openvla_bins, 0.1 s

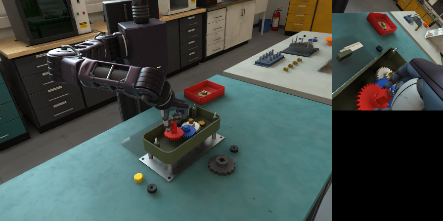R 23 42 722, 7 86 51, 62 -44 66, 23, tips 12 15 104, 13 64 105, 5 36 62, -8 33 54, -18 33 49. Camera 518, -6 -86 -51

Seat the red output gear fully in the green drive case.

128 123 125 128 128 128 73 128 128 128 128 128 128 128 128 128 128 128 128 128 128 128
